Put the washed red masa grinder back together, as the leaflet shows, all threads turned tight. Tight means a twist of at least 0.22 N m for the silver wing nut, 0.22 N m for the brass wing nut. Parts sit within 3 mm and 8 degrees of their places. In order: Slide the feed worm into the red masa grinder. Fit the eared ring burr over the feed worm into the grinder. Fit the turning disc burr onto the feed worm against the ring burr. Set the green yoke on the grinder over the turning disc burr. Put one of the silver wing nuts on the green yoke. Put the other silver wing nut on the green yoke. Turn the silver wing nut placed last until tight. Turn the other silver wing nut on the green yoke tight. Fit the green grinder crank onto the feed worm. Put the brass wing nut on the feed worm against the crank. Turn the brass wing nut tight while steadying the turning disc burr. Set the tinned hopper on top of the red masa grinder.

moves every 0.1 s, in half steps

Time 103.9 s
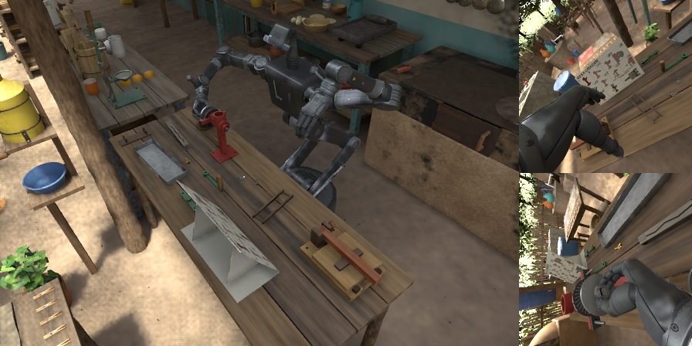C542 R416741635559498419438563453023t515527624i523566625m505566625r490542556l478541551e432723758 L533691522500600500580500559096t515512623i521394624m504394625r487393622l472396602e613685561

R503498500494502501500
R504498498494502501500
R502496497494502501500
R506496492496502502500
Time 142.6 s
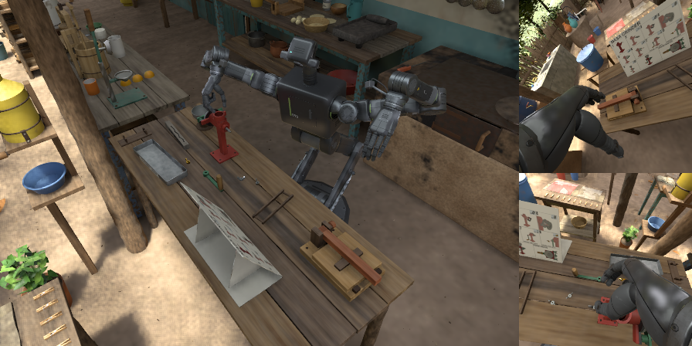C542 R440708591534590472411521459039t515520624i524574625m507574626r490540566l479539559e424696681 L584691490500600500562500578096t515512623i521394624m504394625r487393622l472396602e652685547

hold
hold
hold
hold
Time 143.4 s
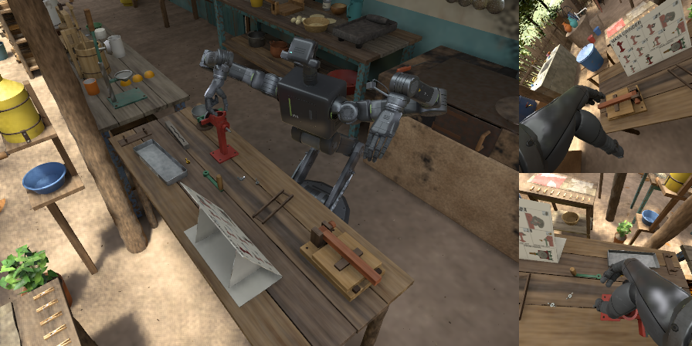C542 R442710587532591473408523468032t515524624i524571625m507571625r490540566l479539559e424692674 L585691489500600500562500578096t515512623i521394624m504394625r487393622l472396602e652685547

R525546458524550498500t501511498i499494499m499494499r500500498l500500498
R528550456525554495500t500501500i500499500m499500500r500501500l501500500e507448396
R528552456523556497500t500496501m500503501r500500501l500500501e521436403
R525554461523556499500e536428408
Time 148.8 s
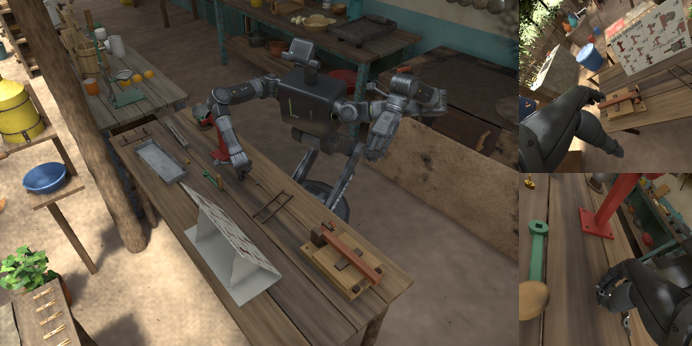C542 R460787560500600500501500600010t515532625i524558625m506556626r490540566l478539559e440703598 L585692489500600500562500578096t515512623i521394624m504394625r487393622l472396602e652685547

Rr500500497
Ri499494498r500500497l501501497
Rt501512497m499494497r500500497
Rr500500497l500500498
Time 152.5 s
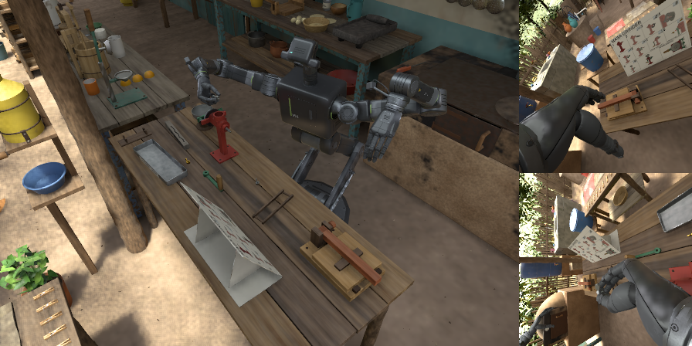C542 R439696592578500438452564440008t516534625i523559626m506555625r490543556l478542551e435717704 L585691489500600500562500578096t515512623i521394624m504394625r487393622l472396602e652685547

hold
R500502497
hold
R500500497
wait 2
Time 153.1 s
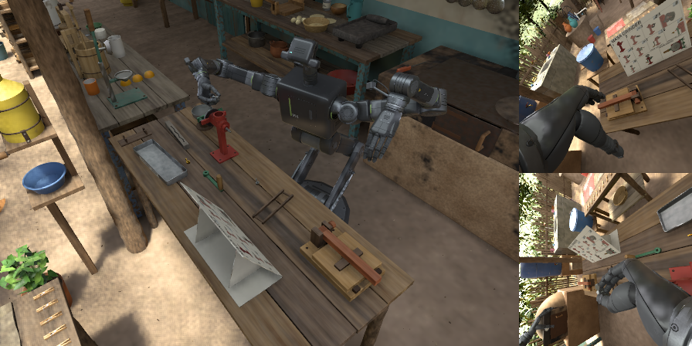C542 R439696591578500438452564440008t516534625i523559626m506555625r490543556l478542551e434716704 L585691489500600500562500578096t515512623i521394624m504394625r487393622l472396602e652685547

Rt500511497i499492497 B500499499
B497492491
B491479477
B484466462
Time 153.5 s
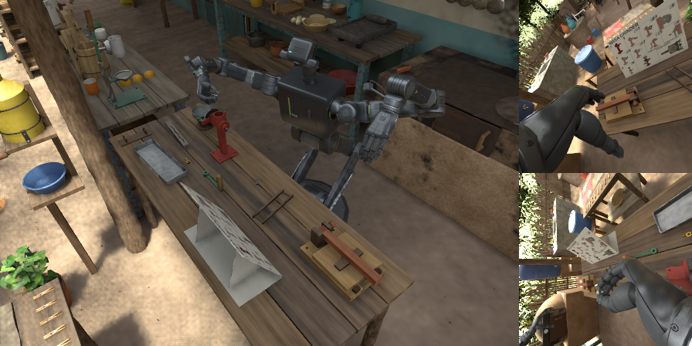C542 R437696597576501435450564442008t515533625i524558625m506555625r490543556l478542551e435716711 L580693490499600501565500576096t515512623i521394624m504394625r487393622l472396602e648685548

B478455452
B476451447
R503498503 B476450446
B479457452
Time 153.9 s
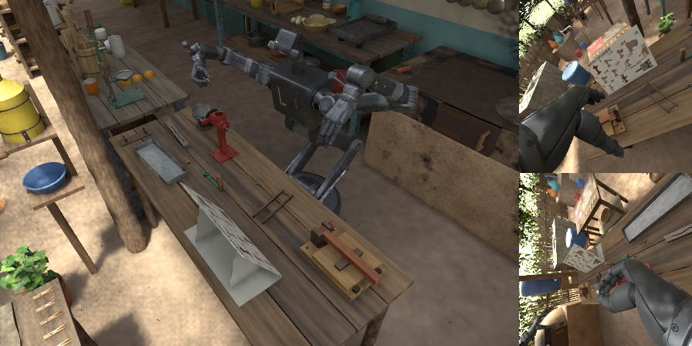C542 R422696639565499424442564450008t515533625i524558625m506555625r490543556l478542551e440717749 L547691512500600500576500565096t515512623i521394624m504394625r487393622l472396602e625685555

B484466462
B491480477
hold
hold
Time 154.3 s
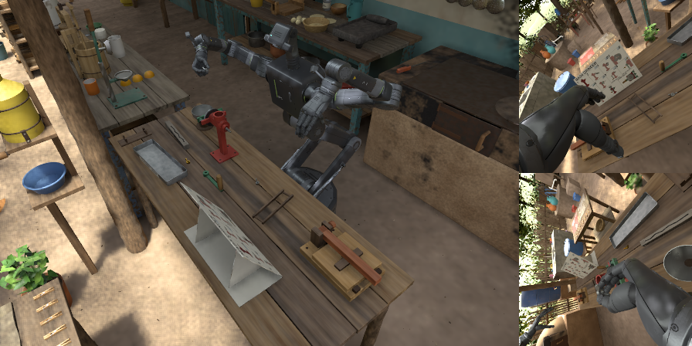C542 R419696659559500419438564455008t515533625i524558625m506555625r490543556l478542551e444716767 L533691522500600500581500559096t515512623i521394624m504394625r487393622l472396602e614686559

hold
hold
hold
hold
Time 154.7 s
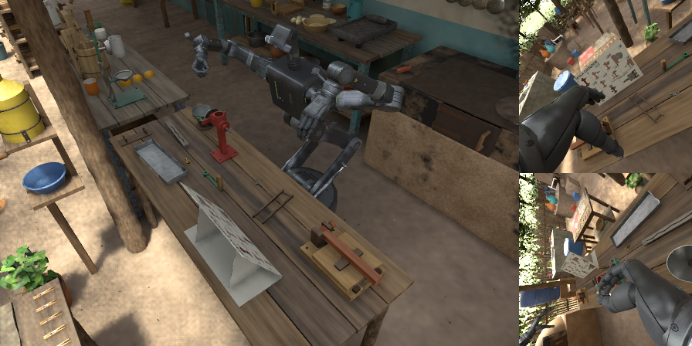C542 R420696657559500419438564455008t515533625i524558625m506555625r490543556l478542551e445716767 L534692520500600500581500559096t515512623i521394624m504394625r487393622l472396602e614685559

hold
hold
hold
hold
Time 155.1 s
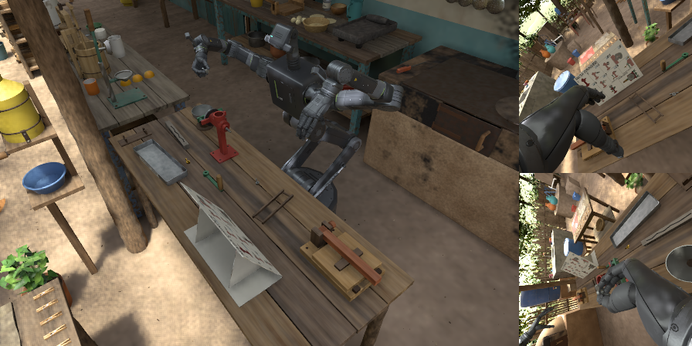C542 R419696657559500419438564455008t515533625i524558625m506555625r490543556l478542551e445716767 L534691521500600500581500559096t515512623i521394624m504394625r487393622l472396602e614685559

R491518489
R482540477
R469566464
R460584452
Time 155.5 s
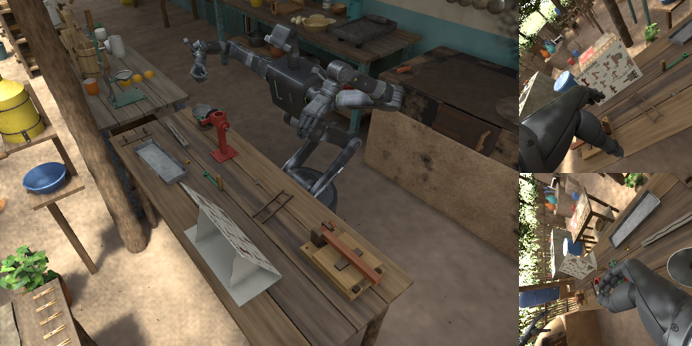C542 R416704653559500419438564454008t515533625i524558625m506555625r490543556l478542551e443716766 L534691521500600500581500559096t515512623i521394624m504394625r487393622l472396602e614685559

R456598444
R453606442500500500500
R451608441t502512496m500496498
R454606440
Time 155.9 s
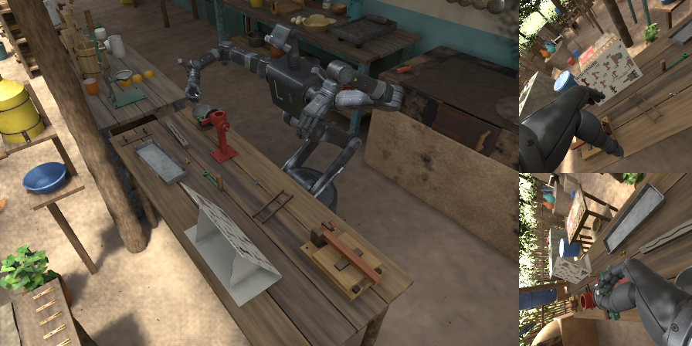C542 R407725641560499420439564454008t515533625i524558625m506555625r490543556l478542551e434716758 L534691521500600500581500559096t515512623i521394624m504394625r487393622l472396602e614685559

R466588441
R483568444e460504452
R502538452
R514514463
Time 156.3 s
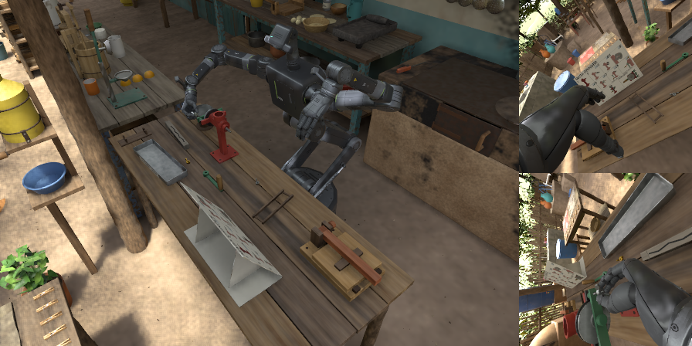C542 R403740629560499420439564454008t516533625i524558625m507555625r490543556l478542551e426717748 L534692521500600500581500559096t515512623i521394624m504394625r487393622l472396602e614686559

R515502479
R507498490
hold
hold
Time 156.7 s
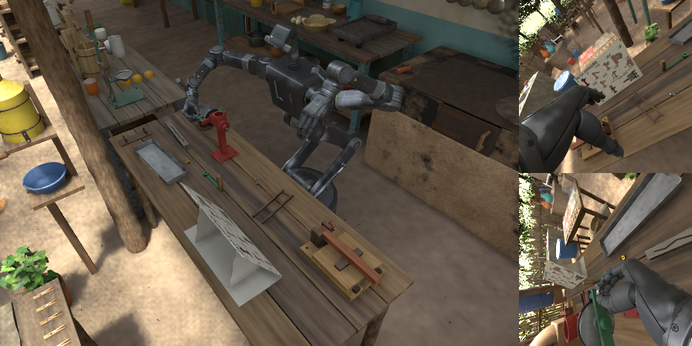C542 R404741626559500420438564454008t516533625i524558625m507555625r490543556l478542551e425717747 L534691521500600500581500559096t515512623i521394624m504394625r487393622l472396602e614685559

hold
hold
R500498503
R502498504
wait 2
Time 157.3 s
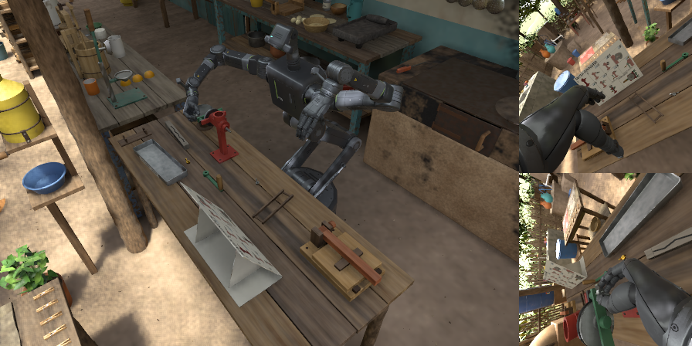C542 R405741626559500420438564454008t516533625i524558625m507555625r490543556l478542551e425717747 L534691521500600500581500559096t515512623i521394624m504394625r487393622l472396602e614685559

hold
R504500498
R506500495
R509500491
R509500491
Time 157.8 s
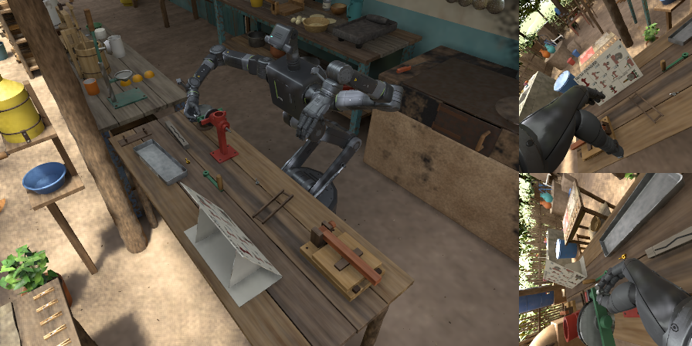C542 R406741625559500420439564454008t516533625i524558625m507555625r490543556l478542551e425717747 L534691521500600500581500559096t515512623i521394624m504394625r487393622l472396602e614685559

hold
R501498498
hold
hold
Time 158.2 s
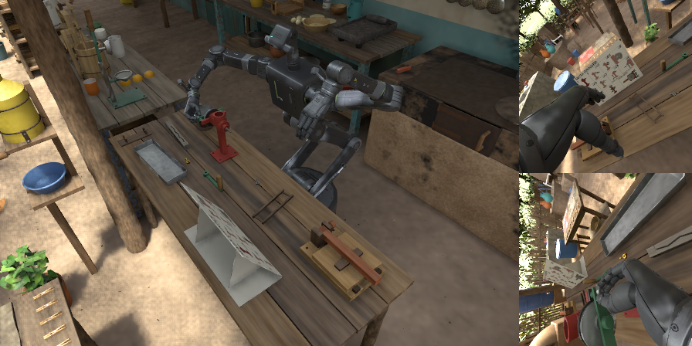C542 R406741624559500420438564454008t516534625i524558625m507555625r490543556l478542551e425716746 L534691521500600500581500559096t515512623i521394624m504394625r487393622l472396602e614685559

R502498497t500511497
R506498492502498497500
R506498495516498482500
R504498498529500462500
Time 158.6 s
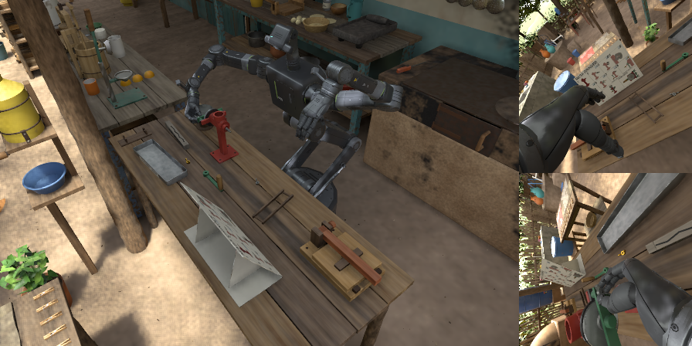C542 R407741623560500420445573459008t515534625i524558625m507556625r490543556l478542551e424715745 L534691521500600500581500559096t515512623i521394624m504394625r487393622l472396602e614685559

R503498500543500440500e481460464
R502498501555500423500
R502496501564500413500t504511497m499495498
R503496500567500410500
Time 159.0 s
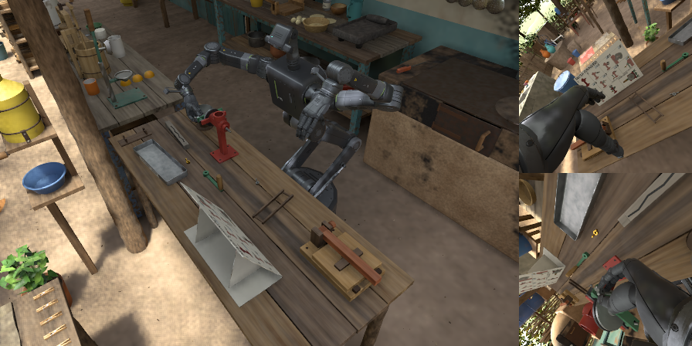C542 R407741623559500420495600497008t514533625i524558625m506556625r490543556l478542551e419707734 L534692521500600500581500559096t515512623i521394624m504394625r487393622l472396602e614685559

R501496498565500409500e468472404
R500496500563500412500
R500496500552498427500
R500498500541498443500
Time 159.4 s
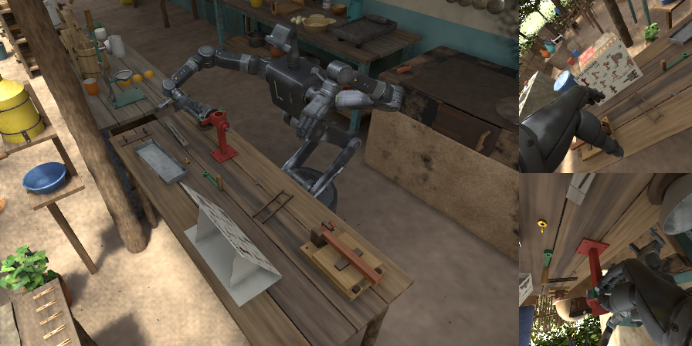C542 R407741623560501420545583534008t514533625i524558625m506556626r490543556l478542551e414704716 L534692520500600500581500559096t515512623i521394624m504394625r487393622l472396602e614685559

R498498503522500466500
R497498508
R497498508t505511497m500494497
hold
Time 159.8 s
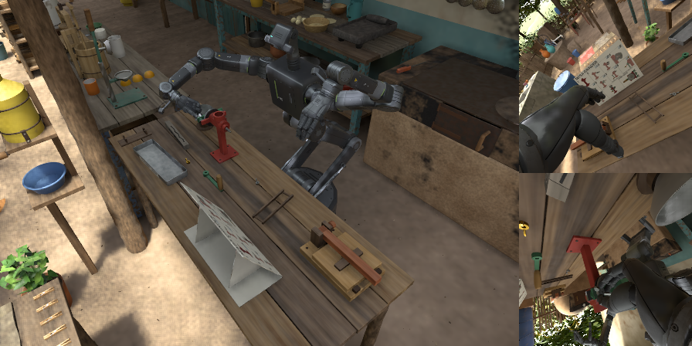C542 R407740624560500420556572542009t515533625i524558625m507556626r490543556l478542551e413706711 L534692520500600500581500559096t515512623i521394624m504394625r487393622l472396602e614685559

hold
R498498503
R499498502t502509498i499494498m499495498
Rt501503499i499498499m500498499
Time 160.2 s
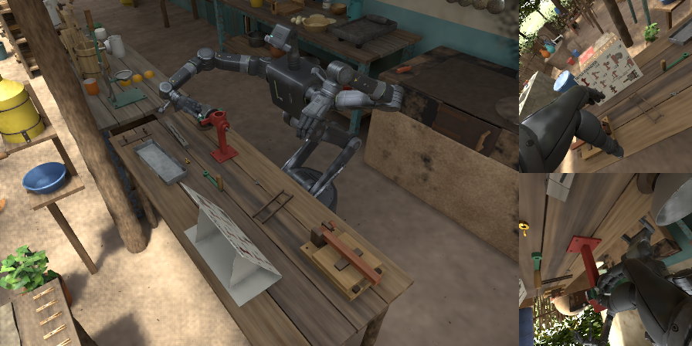C542 R407740624560500420556572542009t515533625i524559625m506556626r490543556l478542551e413706711 L534692520500600500581500559096t515512623i521394624m504394625r487393622l472396602e614685559

R499498502t500499500i500501500m500501500
Rt500498500i500501500m500501500
Rt500498500i500501500m500502500
Rt500497500i500502500m500502500
Rt500495500i500505500m500507500r500499501l500499501
Ri500506500m500508499r500500503
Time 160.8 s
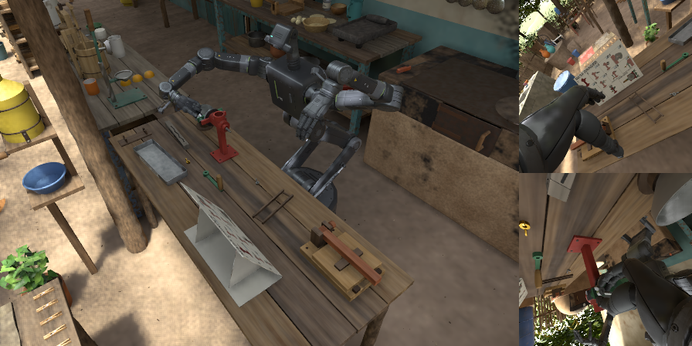C542 R407740624560500420556572541018t515529625i524563626m507561626r490543556l478541551e413706711 L534692521500600500581500559096t515512623i521394624m504394625r487393622l472396602e614685559

Ri499504500m500506499r500499504l500499504
Rr500497504
Rr500498505l501499506
Rm500499500r500500504
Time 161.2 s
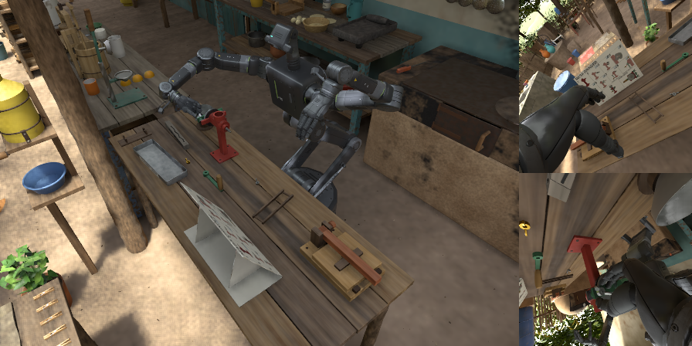C542 R407740624560500420556572541025t515527625i523567626m507567625r490540562l478540556e413706711 L534692521500600500581500559096t515512623i521394624m504394625r487393622l472396602e614685559

Rr500501503l501499504
Rt500501500r500500502
hold
R500498503r500499501
R496498512
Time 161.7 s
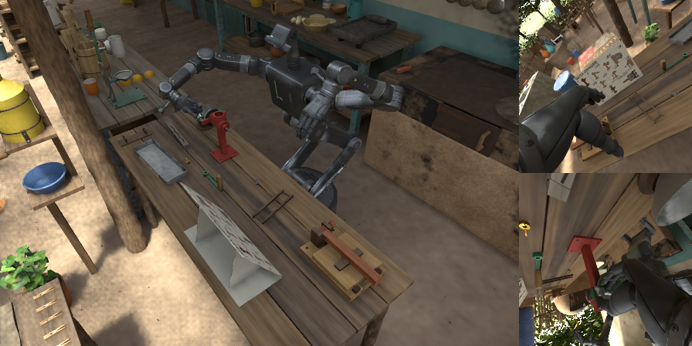C542 R407740624560500420556572541024t515528625i523567626m507566625r490540565l479539559e413706711 L534692521500600500581500559096t515512623i521394624m504394625r487393622l472396602e614685559

R489498522500500503500t500498500i500502500m500502500r500500501
R484494533501498508500t500496500i500504500m500504500
R482488539501496516500
R494478535502496531500e513462534
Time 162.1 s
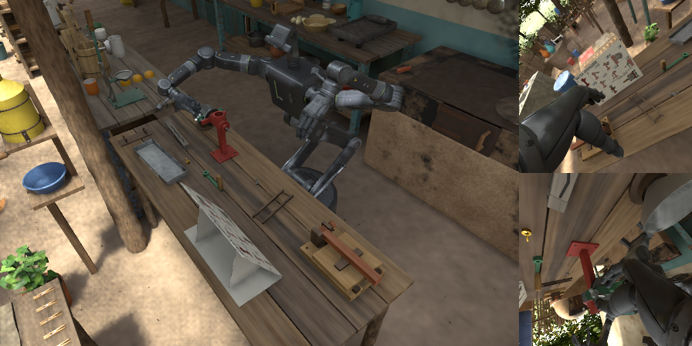C542 R403740629560504420551575542030t515524625i523570626m507569625r490540566l479539560e413705715 L534692521500600500581500559096t515512623i521394624m504394625r487393622l472396602e614685559

R509470529506494546500
R517462524507490556500
R518462523507488559500
R518462523507486559500
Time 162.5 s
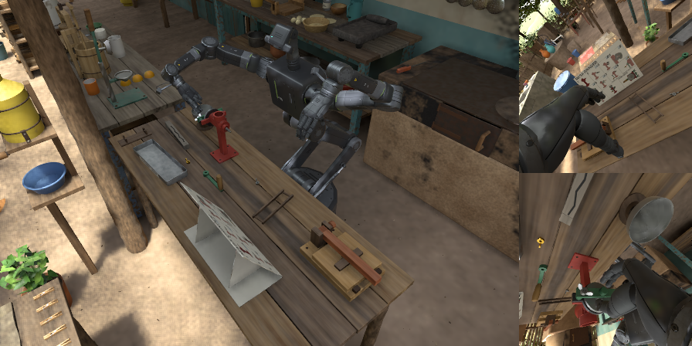C542 R406734635559530425517586547031t515524625i523571626m507570625r490540566l479539560e418694724 L534692521500600500581500559096t515512623i521394624m504394625r487393622l472396602e614685559

R517464524508484557500
R517462524508478557500
R520462524509476556500e527458521
R519464521512474553500
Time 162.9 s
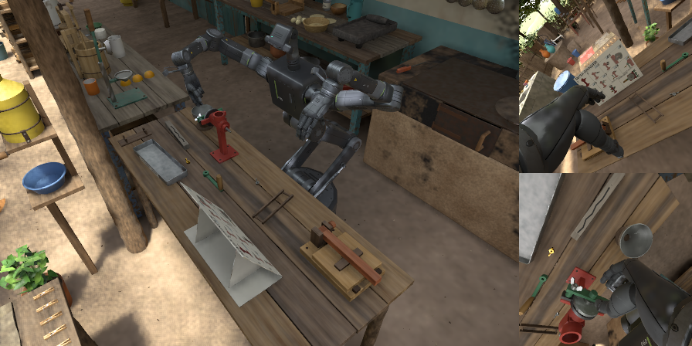C542 R409728640551557435474582551031t515524625i523571626m507570625r490540566l479539560e423686730 L534692521500600500581500559096t515512623i521394624m504394625r487393622l472396602e614685559

R519464521512470553500
R519464521514468549500
R518464523515466548500
R518466523516464546500e511486505
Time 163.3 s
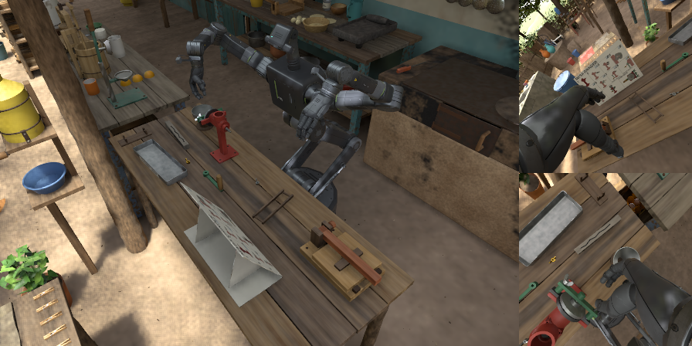C542 R412721645538579452435560547031t515524625i523571626m507570625r490540566l479539560e428679733 L534692521500600500581500559096t515512623i521394624m504394625r487393622l472396602e614685559

R519468521519462543500
R519468521520460541500
R520466519522458538500
R520466519524456535500
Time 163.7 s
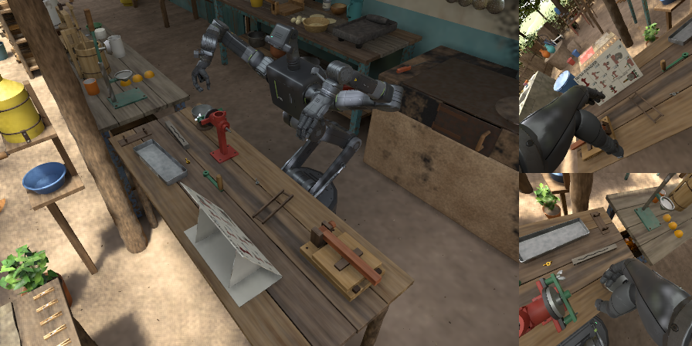C542 R416715651522594473410530530031t515524625i523571626m507570625r490540566l479539560e430676734 L534692521500600500581500559096t515512623i521394624m504394625r487393622l472396602e614685559

R519470521526456533500
R518472520524460529500
R514476518521466525500
R511482513517474517500
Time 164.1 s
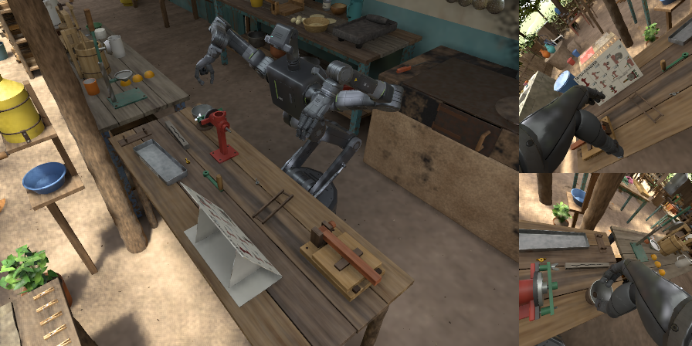C542 R419709655505600495400505505031t515524625i523571626m507570625r490540566l479539560e433673734 L534692521500600500581500559096t515512623i521394624m504394625r487393622l472396602e614685559

R509488509512480511500
R504492505505490506500e508492506
hold
R499500502500500500500
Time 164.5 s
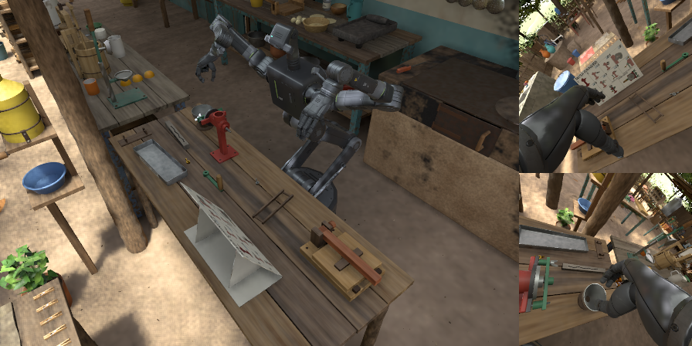C542 R420707657499600500400499496031t515524625i523571626m507570625r490540566l479539560e434671735 L534691521500600500581500559096t515512623i521394624m504394625r487393622l472396602e614685559

hold
B500500501
B497501510
B491501527
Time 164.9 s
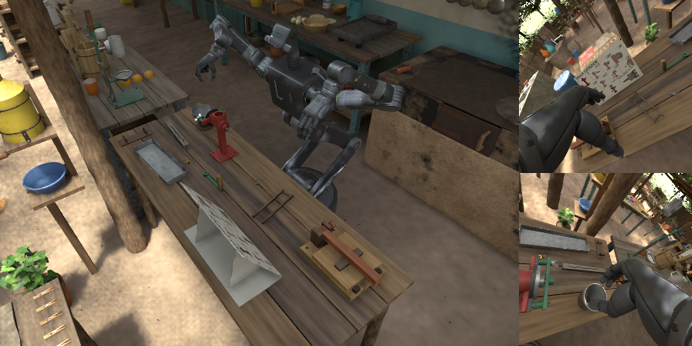C542 R420708655500600500400500495031t515524625i523571626m507570625r490540566l479539560e434672734 L535692521500600500580500560096t515512623i521394624m504394625r487393622l472396602e616685560

B486502545
B482503556
B481503560
B481502557
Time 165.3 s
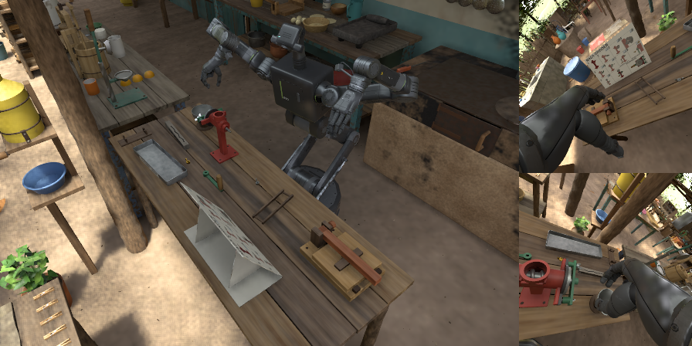C542 R428708643500600500402500482031t515524625i523571626m507570625r490540566l479539560e431672721 L560691525500600500571500570096t515512623i521394624m504394625r487393622l472396602e637685577

B485502548
B490502531
B496501514
hold
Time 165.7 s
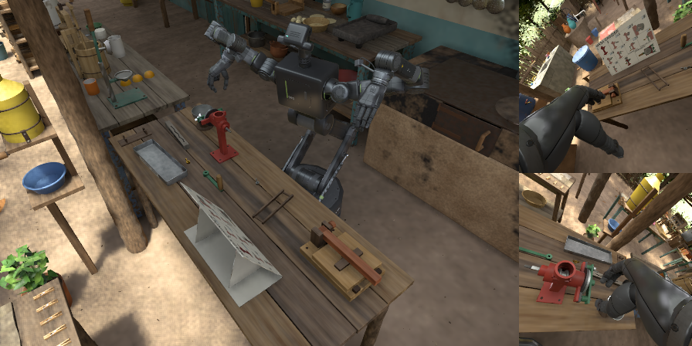C542 R437707633499600500405499469032t515524625i523571626m507570625r490540566l479539560e430672712 L584691532499600500562500579096t515512623i521394624m504394625r487393622l472396602e650685590

hold
hold
hold
hold
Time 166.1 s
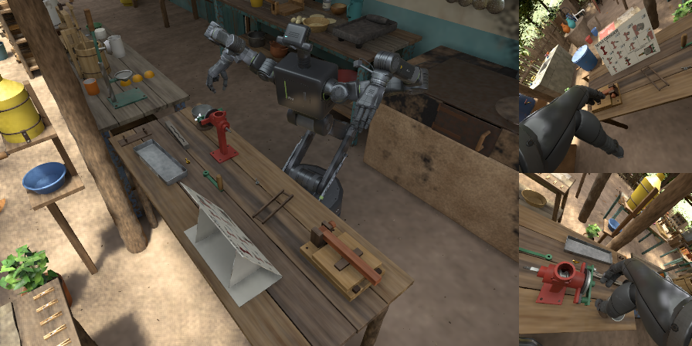C542 R436708632500600500405500470032t515524625i523571626m507570625r490540566l479539560e429672712 L583692531500600500562500578096t515512623i521394624m504394625r487393622l472396602e650685590

hold
hold
hold
R509508482
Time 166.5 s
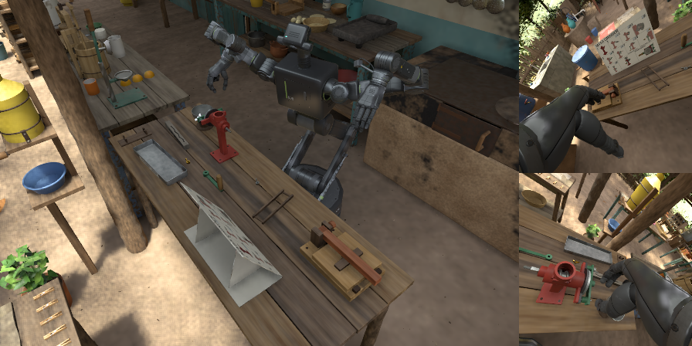C542 R437708632500600500405500470031t515524625i523571626m507570625r490540566l479539560e429672712 L583691532500600500562500578096t515512623i521394624m504394625r487393622l472396602e650685590

R520516461
R534528434
R543536413500502500500
R550542400e523466386
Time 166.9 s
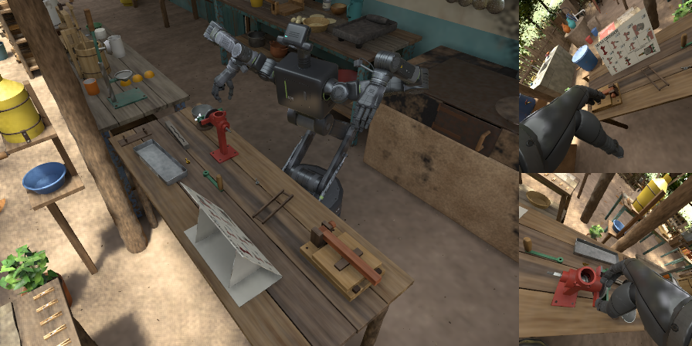C542 R445714617499600501404500470032t515524625i523571626m507570625r490540566l479539560e431666697 L583691532500600500562500579096t515512623i521394624m504394625r487393622l472396602e650685590

R554546395e531472379
R555552393499502498500e536484373
R553558397e537500374
R551564402e539514380
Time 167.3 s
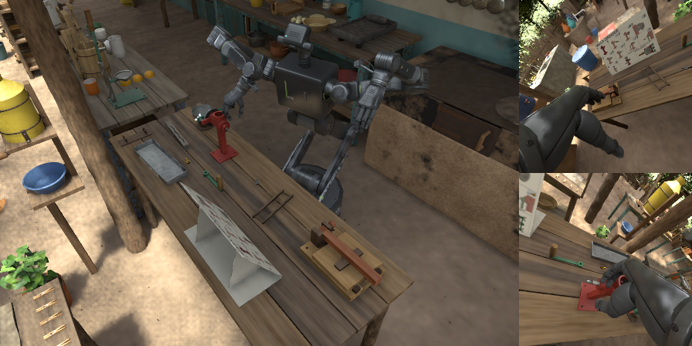C542 R457726594500600501404500471032t515524625i523571626m507570625r490540566l479539560e439663671 L583692531500600500562500579096t515512623i521394624m504394625r487393622l472396602e650685590

R548572407497502500500e540526385
R545580409e543536388
R543584413
R544588415500502500500
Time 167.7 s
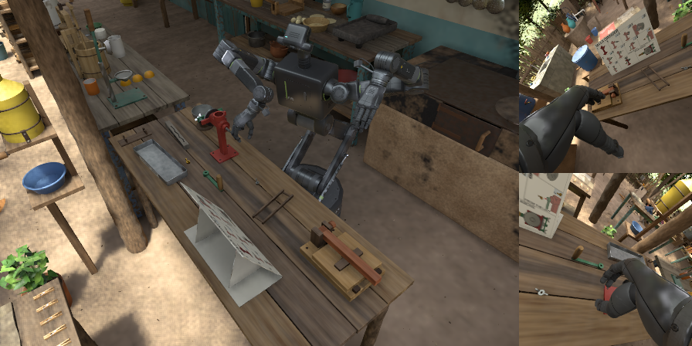C542 R467743575500600501404500473032t515524625i523571626m507570625r490540566l479539560e448670648 L583692531500600500562500579096t515512623i521394624m504394625r487393622l472396602e650685590

R544588418
R543590416e545584409
R542588419497500500500e531614418 Le502502499
R532586435497502500500e518626436
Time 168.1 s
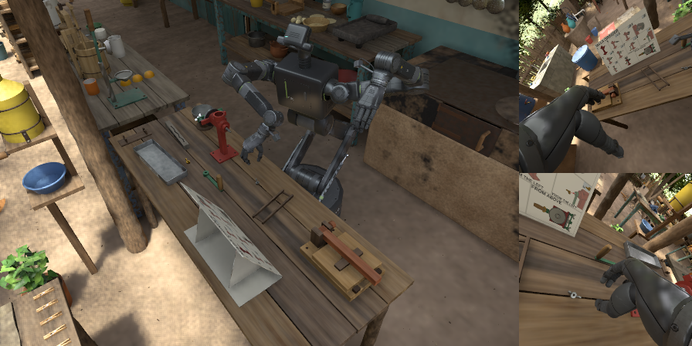C542 R476760559500600501404500473032t515524625i523571626m507570625r490540566l479539560e457688628 L583692531500600500562500578096t515512623i521394624m504394625r487393622l472396602e650685590

R523582453e515620455
R511566476e509594472
R503546495e500566487
R497524503e495540497
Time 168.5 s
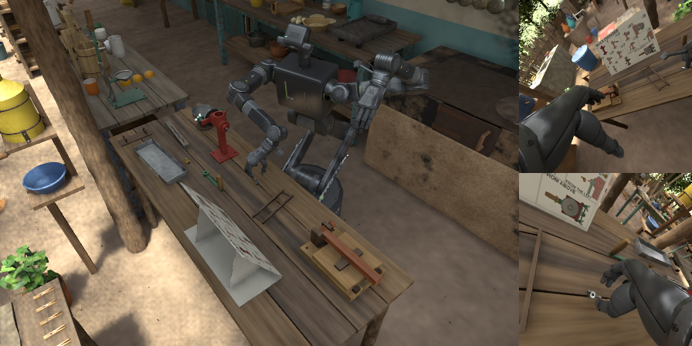C542 R479776553500600501403500474032t515524625i523571626m507570625r490540566l479539560e459708622 L583692531500600500562500578096t515512623i521394624m504394625r487393622l472396602e650685590

R498508504e496522501
R500500503
hold
hold
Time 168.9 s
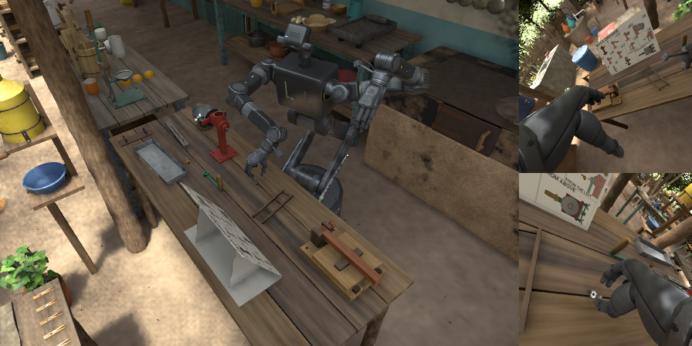C542 R479776553500600500403500474032t515524625i523571626m507570625r490540566l479539560e458711622 L583692531500600500562500579096t515512623i521394624m504394625r487393622l472396602e650685590

hold
R497512503500498500500e497520500
R497528503500496500500e494540502
R498536501500496500500e496550501
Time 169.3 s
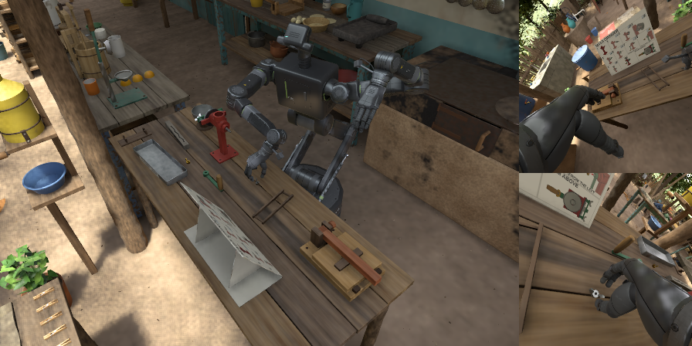C542 R479780553500600500404500472032t515524625i523571626m507570625r490540566l479539560e457715622 L583692531500600500562500578096t515512623i521394624m504394625r487393622l472396602e650685590

R498534501e498548501
R500534503e500544503
R498526501e503532503
R500514503
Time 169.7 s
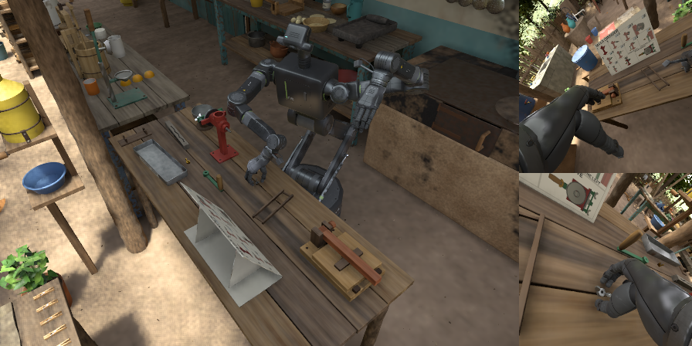C542 R479787552500600500404500472031t515524625i523571626m507570625r490540566l479539560e457724623 L583692531500600500562500579096t515512623i521394624m504394625r487393622l472396602e650685590

hold
hold
Rt500504500i500497500m500497500
Rt500506500i500494500m500495500
Rt500506500
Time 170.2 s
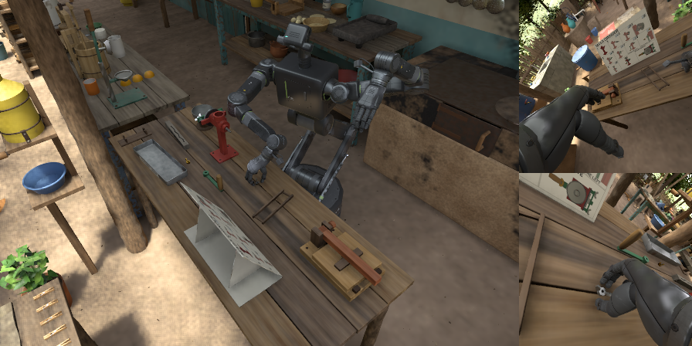C542 R479787553500600500404500472027t515526625i523568626m507567625r490540566l479539560e457724623 L583692531500600500562500578096t515512623i521394624m504394625r487393622l472396602e650685590

Rt500507500i500494500m500495500
Rt500506499i500494500m500495500
R497502503500500500500t500507499i500494500m500495500
Rt500507499i500494499m500495500
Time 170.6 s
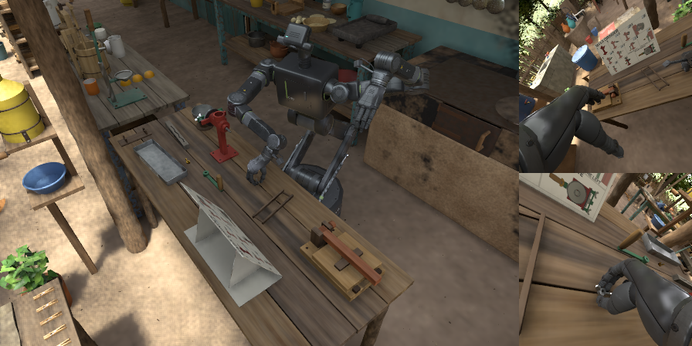C542 R479787553500600500404500472016t515531625i523561626m507562625r490540566l479539560e457724623 L583692531500600500562500578096t515512623i521394624m504394625r487393622l472396602e650685590

Ri500494500m500495500
Rt500501500i500499500m500499500
Rt500505499i500498499m500498499r500500499
Rt501510497i499496498m499497498r500500497l500500498
